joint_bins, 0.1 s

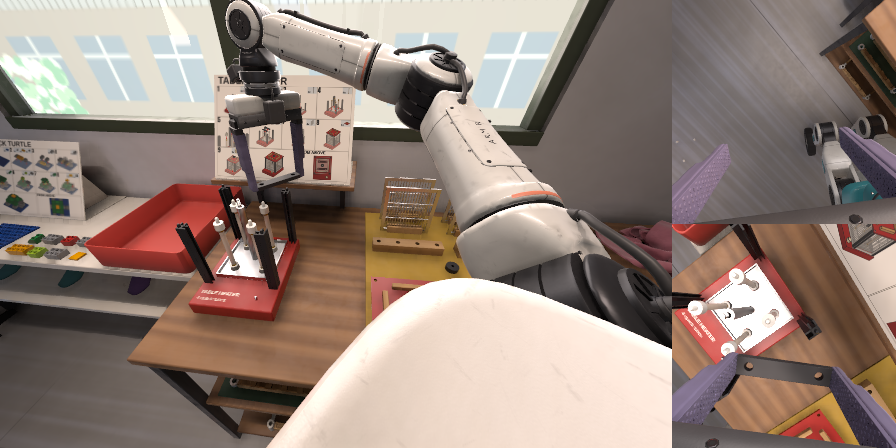R joints 120 45 -104 69 107 -105 34, 526 -351 288, 0 0 -100, -19 -98 0, 107. L joints 155 52 -122 91 127 -112 35, 379 330 394, 0 0 -100, 0 -100 0, 128. Torso joints 307. Base. Head -51 37. Camera 125 -68 510, 50 -62 -60, -78 -63 0

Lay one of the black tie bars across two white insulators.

125 123 128 120 128 129 139 193 128 128 128 128 128 128 128 255 128 128 128 128 128 128
